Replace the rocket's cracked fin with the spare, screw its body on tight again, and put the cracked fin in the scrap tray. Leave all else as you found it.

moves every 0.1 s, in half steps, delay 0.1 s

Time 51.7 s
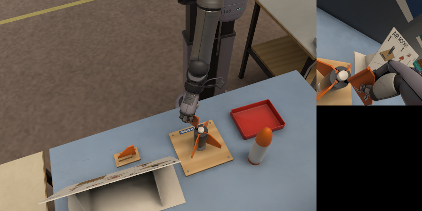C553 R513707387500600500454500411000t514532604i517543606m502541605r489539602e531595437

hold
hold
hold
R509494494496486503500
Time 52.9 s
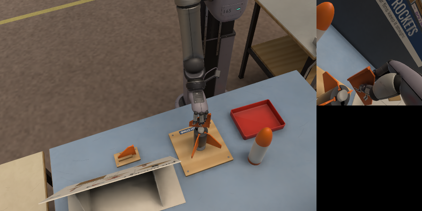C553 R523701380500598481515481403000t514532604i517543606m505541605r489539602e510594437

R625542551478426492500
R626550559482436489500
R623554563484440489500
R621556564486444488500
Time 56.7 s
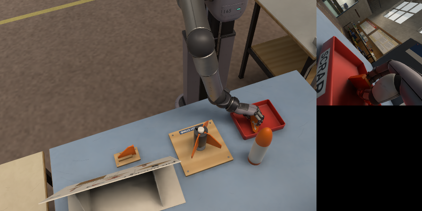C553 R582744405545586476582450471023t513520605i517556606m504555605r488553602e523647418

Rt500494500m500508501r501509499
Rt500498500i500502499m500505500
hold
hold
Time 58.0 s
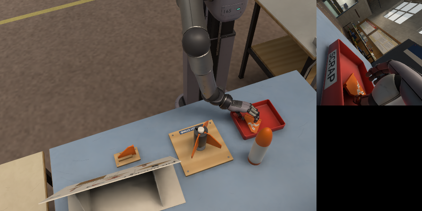C553 R575742408545586476582450471043t513510605i518566605m504566605r489566602e519645418

R483368495
R462366478500504502500t500502500
R431382457503506504500
R404404440503510506500
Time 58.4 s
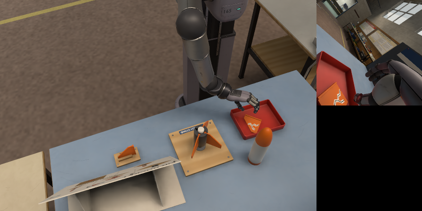C553 R571724408544586476582450471040t513513605i518566605m504566605r489566602e514626420

R386424429503512506500
R377436427503514508500
R371446428505516507500
R366454433506520509500
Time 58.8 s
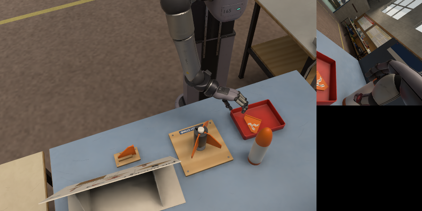C553 R554710397540588475581453465040t513513605i518566605m504566605r489566602e504611427

R361466440508524511500
R356478447510528512500
R351490454513530514500
R349500460513534516500
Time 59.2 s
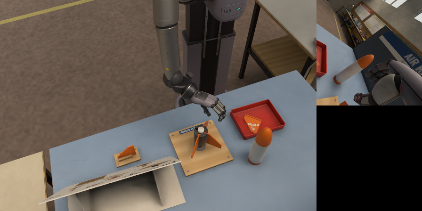C553 R532704387532591474579459454040t513513605i518566605m504566605r489566602e497604432

R348510468515536518500
R349518474517540517500
R348526479519540515500e475522498
R348530481519542515500e473530495
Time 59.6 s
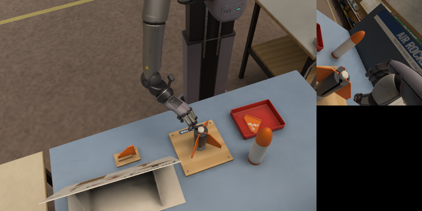C553 R506705381520595477571470436040t513513605i518566605m504566605r489566602e494604434

R347532483521542513500
R347532483521542513500
R347534485523542512500
R349534483522542510500
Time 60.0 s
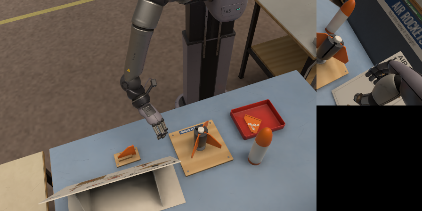C553 R481710378508599486555483418040t513513605i518566605m504566605r489566602e490610432

R357544485520540509500
R376562486518534507500
R409574490513526506500
R448574495
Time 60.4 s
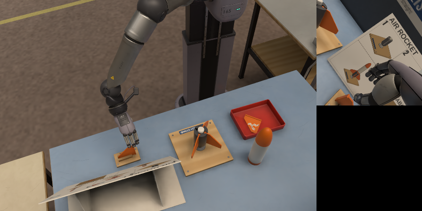C553 R457718376502600497536496407040t513513605i518566605m504566605r489566602e486622429

R479558498
R496534503
hold
R502502502
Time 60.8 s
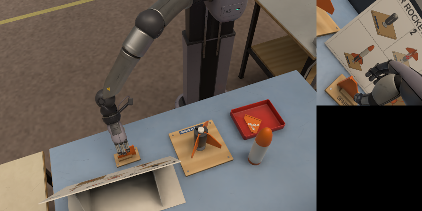C553 R450728375500600500530500405040t513513605i518566605m504566605r489566602e484633428

hold
hold
R504512501t500504500i500496500m500496500r500496500
R504528501t500505500m500495500r500495500
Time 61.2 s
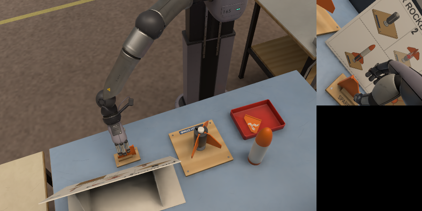C553 R450729375500600500530500405040t513513605i518566605m504566605r489566602e484634428

R504548501t500505500i500495500m500495500
R502556502t500505500i500496500m500495500r500496500
R502556500t500504500i500496500m500495500r500496500
R502546502t500504500i500496500m500495500r500496500
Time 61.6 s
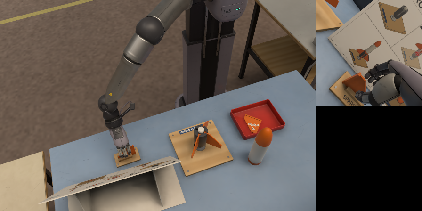C553 R450736375500600500530500405028t513519605i517560605m504559605r489560602e483639428

R502530502t500504500i500496500m500495500r500496500
Rt500505500i500496500m500495500r500496500
Rt500505500i500496500m500495500r500496500
Rt499505500i500496500m500495500r500496500
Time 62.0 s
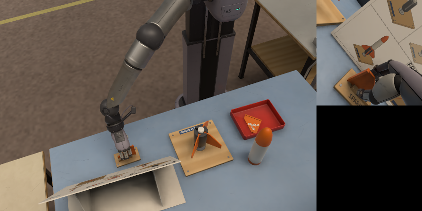C553 R450741375500600500530500405018t513523605i517555605m504553605r489556602e483646428

Rt499505500i500496500m500495500r500496500
Rt500505500i500496500m500495500r500496500
Rt500505500i500496500m500495500r500496500
Rt500505500i500496500m500495500r500496500
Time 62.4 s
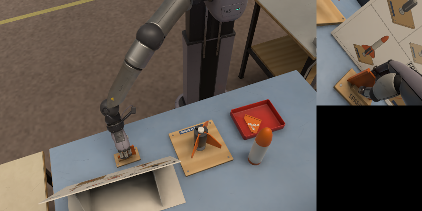C553 R450741375500600500530500405007t513529605i517551605m504548605r489551602e483646428

Rt500505500i500496500m500495500r500496500
Rt500501499i500496500m500499499r500496500
Ri500496500m500500499r500496500
Rt500500499i500495500r500495500
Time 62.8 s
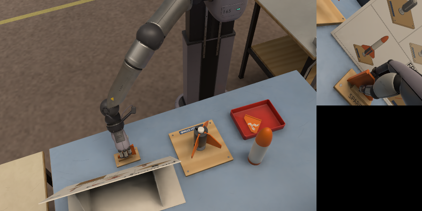C553 R450741375500600500530500405002t513531605i517546605m504545606r489546602e483646428

Rt501507498i500498499m500497499r500494500
Rt502520493i499492496m500494497
Rt504531486i499487493m500491496r501496498
Rt504532483i499485492m501491495r502494497
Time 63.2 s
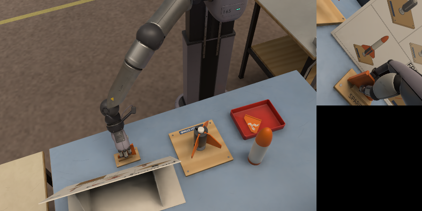C553 R450741375500600500530500405000t513532604i517544605m503544605r489543603e483646428

Rr502493496
R500498502500500500500m501490495
hold
Rr501494497
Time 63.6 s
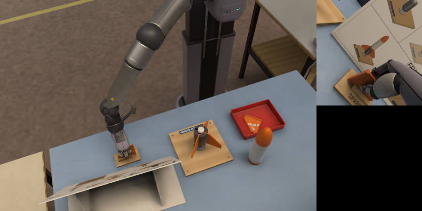C553 R450741375500600500531500405000t513533604i518544605m504544605r489544603e483646428

hold
R500486502e494490501
R500464502e496464501
R502444502e496446503
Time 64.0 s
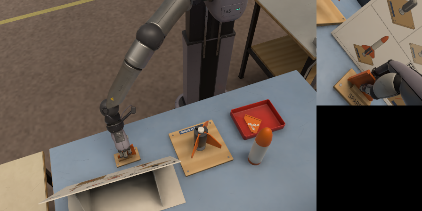C553 R450741375500600500531500405000t513533604i518544605m502544605r489544603e483646428

R503432504e500438500
R503442504
R502462502t502529484i499482491r500497499
hold
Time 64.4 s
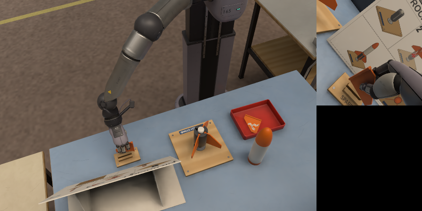C553 R450731375500600500531500405000t514534604i517546605m502543605r490541601e482636428

hold
hold
R502496502
hold
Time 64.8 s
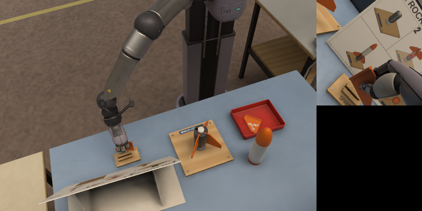C553 R450730375500600500530500405000t514534604i516546605m502543605r490540601e483635428

R507492507t501528485
R517484517500504500500
R534468532500508500500
R554448551498514498500
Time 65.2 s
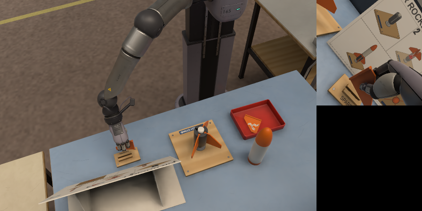C553 R451729376500600500529500404000t514534604i516546605m502543605r489540601e483633428

R571432568498518498500
R582424581498520498500
R592420583500522498500
R600422580500524498500t500528485m502491495
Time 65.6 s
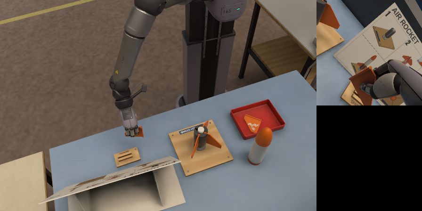C553 R462719386501600498520498402000t514534604i516546605m502543605r489540601e486615432

R613428563500526498500
R625440541500528498500
R634454512498530498500
R638470487498530498500
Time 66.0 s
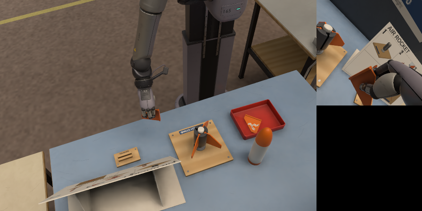C553 R480708395502600497505497400000t514534604i516546605m506543605r490540601e497598438

R637484469498528498500e652488489
R635492460500528498500e653502493
R619502460498524498500e637514496
R594512469498518498500t499528485i500481490m498491495
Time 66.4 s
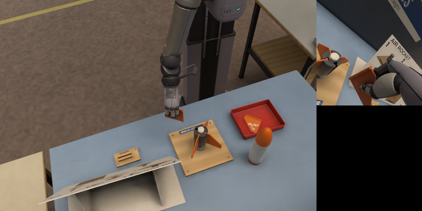C553 R502705390501600496489496401000t514534604i517546605m506543605r490540601e520594436

R562522481498512500500
R533530490
R514528498
hold
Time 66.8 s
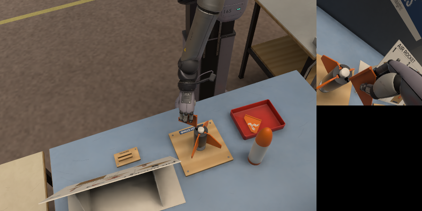C553 R512708387501600495482495402000t513534604i516546605m501542605r489540601e535598435

hold
hold
hold
R502502502500502500500t498528485m503491494
R506504499500504500500
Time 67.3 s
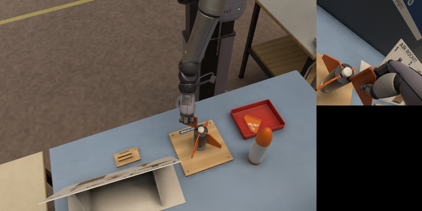C553 R512710387501600495482495402000t513534604i516546605m501542605r489540601e536600434

R506504499
R504504499
hold
R502504502
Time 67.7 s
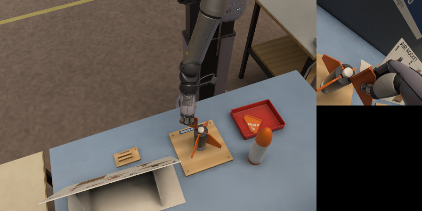C553 R513711387501600495480495402000t513534604i516546605m503543604r489540601e537601433

R502504502
R502504502
R502506502
R500506502
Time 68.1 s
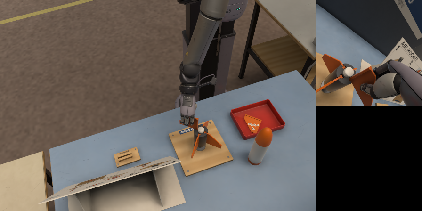C553 R513712387501600495480495402000t513534604i516546605m503543604r489540601e537602433

hold
hold
hold
hold
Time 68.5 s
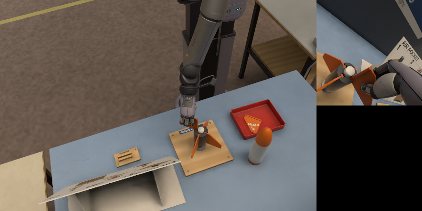C553 R513713387501600495480495402000t513534604i516546605m503543604r489540601e537603432

R502514502
R502530502
R502548502
R502558502
R502562502t497528485m502491495
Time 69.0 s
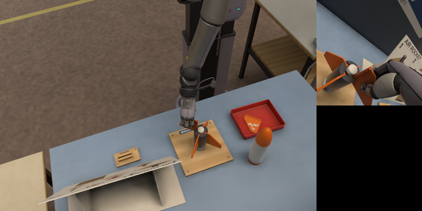C553 R513717387501600495480495402000t513534604i516546605m503543604r489540601e537606430

R502562502
R500552502
R502540502t497528485m498492496r500499500
R503524504500500502500
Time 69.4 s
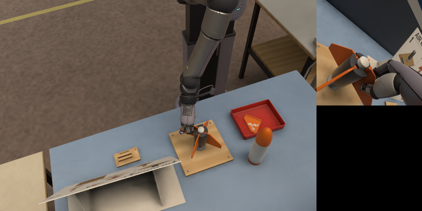C553 R513727386501600495480495402000t513534604i517545605m507543605r489540601e538615426

hold
Rm499491495r501497499
hold
R500500502
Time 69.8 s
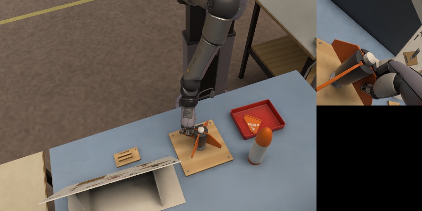C553 R513730387500600495480495402000t512534604i517546605m505543605r489540602e539618425

hold
Rt498515494i500490496m499495498r500499499
R500496502t500501500i499500500m499500500r499500500
R500494502t500499500i500502500m500502500r500502500
R500490502t500498500i500503500m501503500r500503500
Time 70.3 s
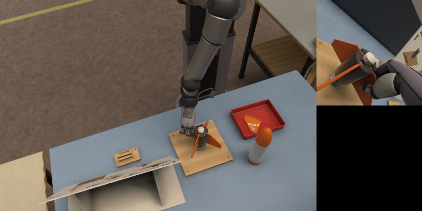C553 R513729387500600495480495402000t513533605i516547605m505544605r489540602e539618425

R502480502t499497500i500503500m501504500r501504500
R502462502t499492500i500508500m501508500r500512500
R502432502t499484500i500513500m500515501r500522501
R502398502t500477500i500519500m500522500r500524500e494410546
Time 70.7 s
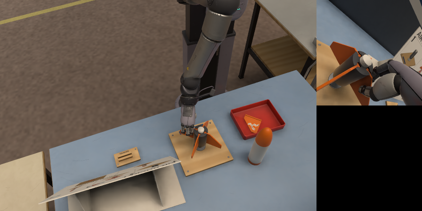C553 R513726387500600495480495402011t512528605i517552605m506550605r489548602e539616426

R506372497500496500500t500473499i501526500m500523500r500525501e483386564
R511354492502488500500t501475500i501525500m499524501r500523501e466374581
R519348482502476500500t501482499i501518499m499517501r500518500
R528348473502464500500t500488498m498515499r500512499
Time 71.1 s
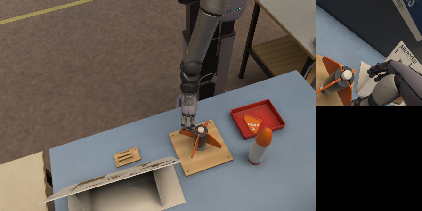C553 R514706386501600495483495401070t513498605i517582606m506578607r489579604e536600434

R545356466502452500500i500505498r500508498
R566368460502440500500i500504499
R592396457502430502500
R618436456500422502500
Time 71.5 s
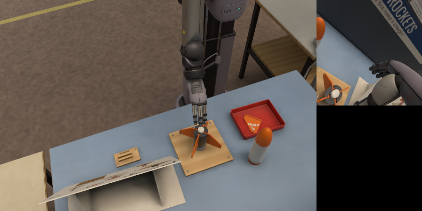C553 R522684380502600497511497401080t513490603i518589604m504589605r489589602e519583449

R637476457500418502500
R647508461500420502500
R650526463502422502500
R651536467502422502500
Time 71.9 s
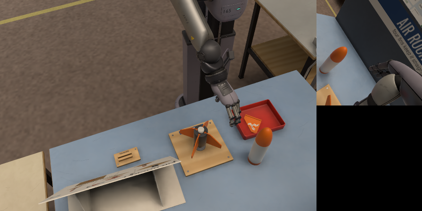C553 R543679373501600499553499415080t512489603i518590604m504590605r489590602e498590445

R647540470502424500500
R643542472500426500500
R620546478500440498500
R585552489502458498500
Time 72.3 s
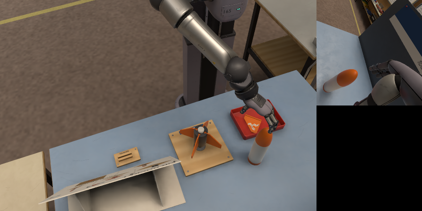C553 R566685368499600500583501444080t512489603i518590604m504590605r489590602e497610429

R548546497502478498500
R521530502
R509514504
hold
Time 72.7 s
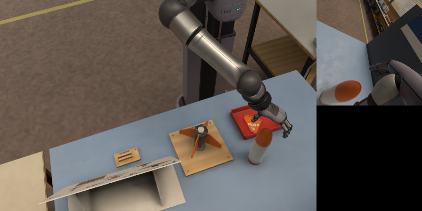C553 R574692366500600500590500456080t512489603i518590604m504590605r489590602e503621423

hold
hold
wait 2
R500518502t500510501i500495501m499495500r500494500
R500540502
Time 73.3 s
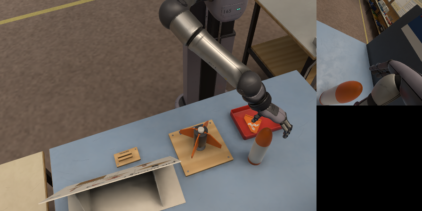C553 R574692366500600500590500456080t512489603i518590604m504590605r489590602e503621423

R500568502t500508501i500493501m500495500r500494500
R502584502i500494500m500495500r500495500
R502582502i500497500m500499500
R503570504t500505501i500499501m500499501
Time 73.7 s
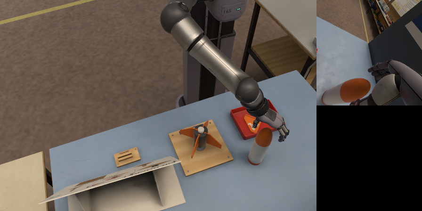C553 R574701366500600500590500456071t513499604i518582605m503584605r489583602e504626421

R501544504t500500501i500499500m500497500
R501522504t500499500i500499500
hold
R502500502
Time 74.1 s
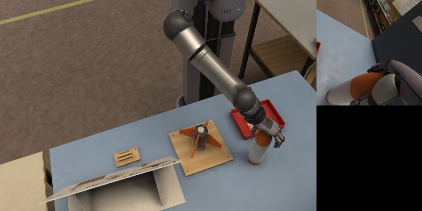C553 R574710367500600500590500456067t512500605i518579606m503581605r489580602e505631420

hold
hold
Rt500505500i500496500m500495500r500494500
hold
Rt500505500i500496500m500495500r500494500
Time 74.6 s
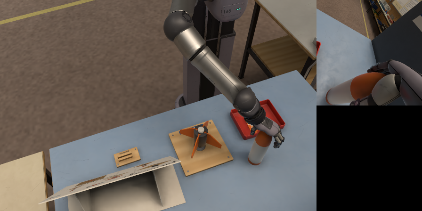C553 R574711366500600500590500456064t513501605i518578605m503578605r489578602e506631420

Rt500505500i500496500m500495500r500494500
Rt500505500i500496500m500495500r500494500
Rt500505500i500496500m500495500r500495500
Rt500504500i500496500m500495500r500495500
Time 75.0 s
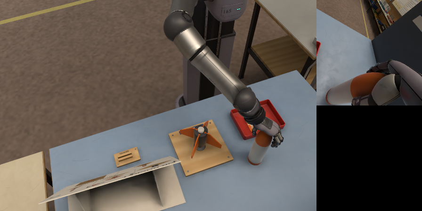C553 R574711366500600500590500456053t513506605i517573605m503572605r489570602e506631420

Rt500504500i500495500m500495500r500495500
Rt500504500m500495500r500495500
Rt500504500i500495500m500498500r500495500
Rt500499500i500495500m500501500r500495500
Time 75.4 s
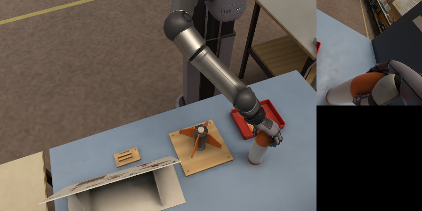C553 R574711366500600500590500456045t513510605i517568605m503567605r489565602e506631420

Ri500495500r500495500
Rt500507500i500497500m500497500r500499500
Rt501522497i500492499m500493499
Rt503534492i500485497m500490498
